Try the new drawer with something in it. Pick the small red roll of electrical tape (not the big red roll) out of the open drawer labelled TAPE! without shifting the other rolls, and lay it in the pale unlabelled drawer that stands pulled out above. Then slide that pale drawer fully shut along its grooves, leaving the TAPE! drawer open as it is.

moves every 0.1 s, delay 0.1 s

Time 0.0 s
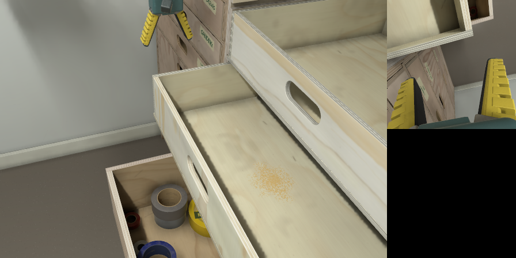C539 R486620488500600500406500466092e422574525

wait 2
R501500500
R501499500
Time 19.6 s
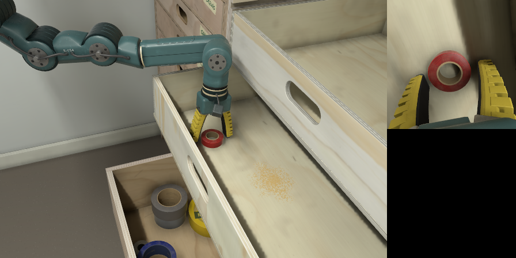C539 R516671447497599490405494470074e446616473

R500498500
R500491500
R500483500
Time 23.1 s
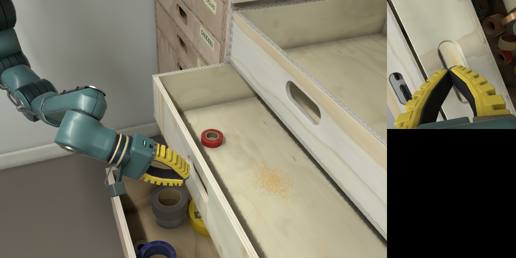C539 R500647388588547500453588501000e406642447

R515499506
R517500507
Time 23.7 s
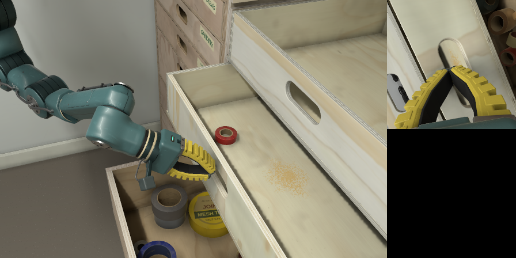C539 R515647392588547499453588501000e413639448

R543500518
R545499519
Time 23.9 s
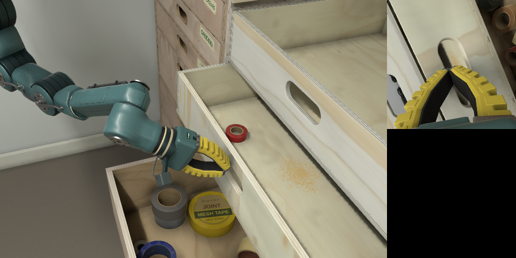C539 R523648395588547499453588501000e418637448

R544499519
R543499518
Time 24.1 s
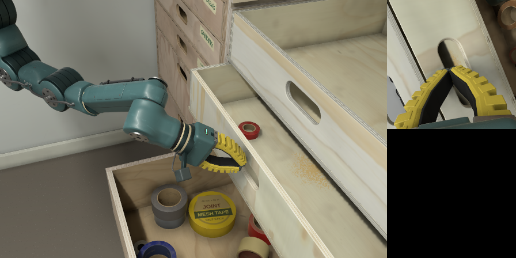C539 R532648399588547499453588501000e423634448

R543499518
R543500517
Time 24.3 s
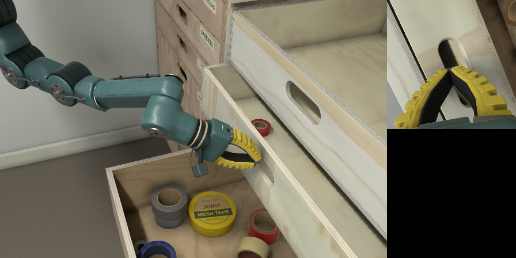C539 R540647402588547499453588501000e429630449

R538500515
R530501513
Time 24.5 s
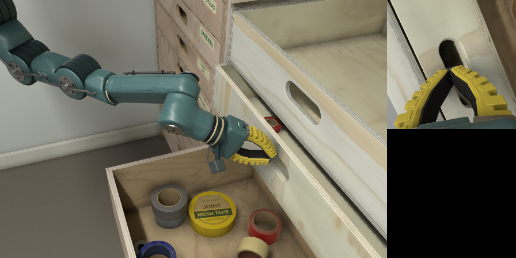C539 R549647405589546500454589501000e435625449

R520501510
R514502507
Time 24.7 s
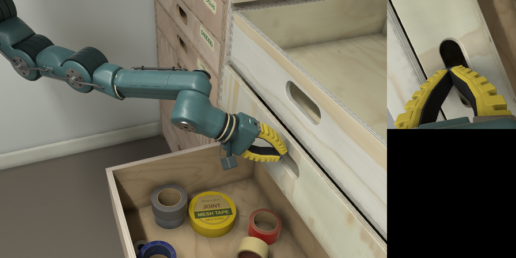C539 R554647406589546499454589501000e439620449

R511501506
R510501506
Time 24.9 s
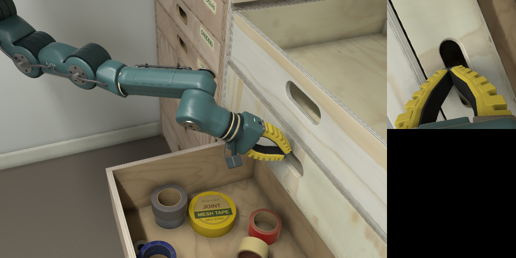C539 R556647407589546499454589501000e441618449

R511501506
R511501506
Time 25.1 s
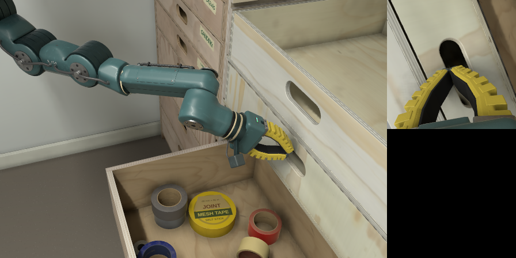C539 R557647407588547499453588501000e443616449

hold
hold
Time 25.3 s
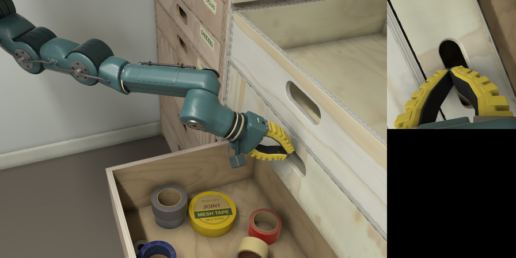C539 R558647407588547500453588501000e444615449

hold
R495498500500500501540
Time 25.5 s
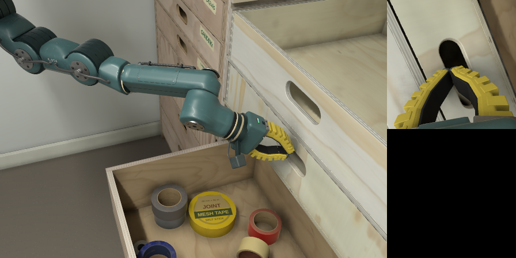C539 R558647407589547500453589501000e444615449

R480496494500500501540
R464496487499501501540
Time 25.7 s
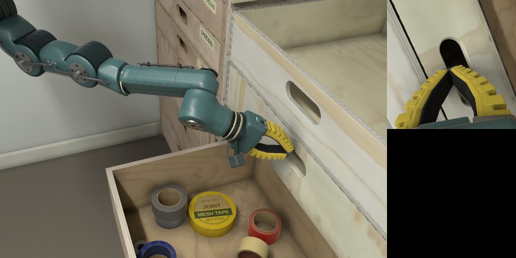C539 R556646408589546500454589501001e442617449

R453494482499501501540
R456493483500500500540
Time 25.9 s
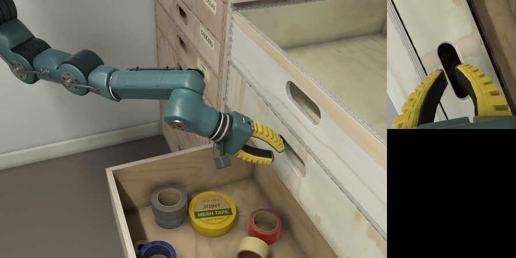C539 R547646404588547499453588500025e437622449

R466495487500500500540
R479497492500500500540
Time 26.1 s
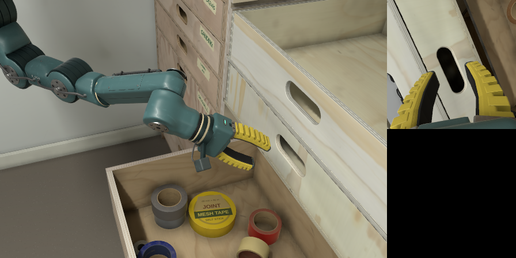C539 R538644401588547499453588501052e430628449

R491498497500499500532
hold
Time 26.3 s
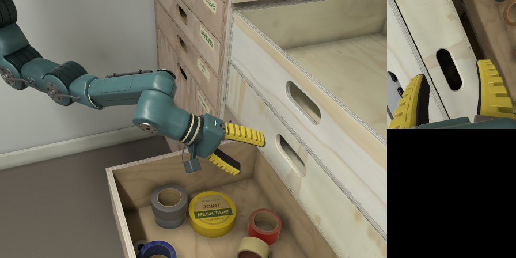C539 R534644400588547499453588500080e426630449

hold
hold
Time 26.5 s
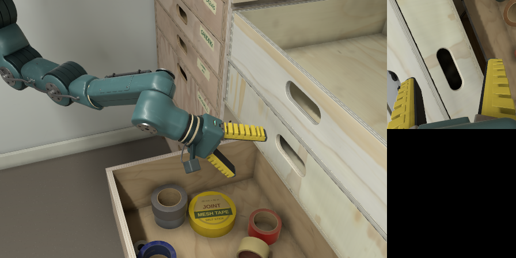C539 R534643400588547500453588500092e426630448

hold
hold
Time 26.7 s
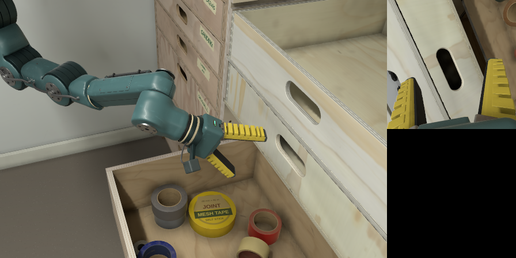C539 R534643400588547500453588500092e426630448

hold
hold
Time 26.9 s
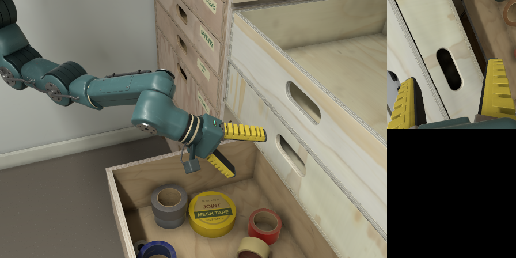C539 R534643400588547500453588500092e426630448

hold
hold
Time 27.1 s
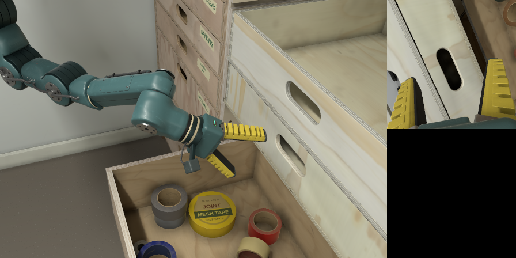C539 R534643400588547500453588500092e426630448

hold
hold
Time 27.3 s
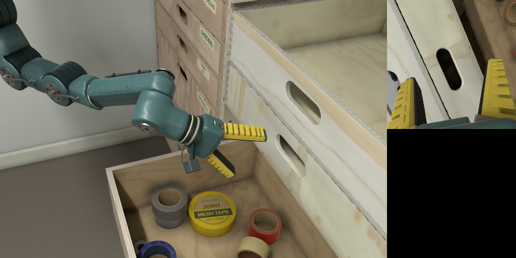C539 R534643400588547500453588500092e426630448

done
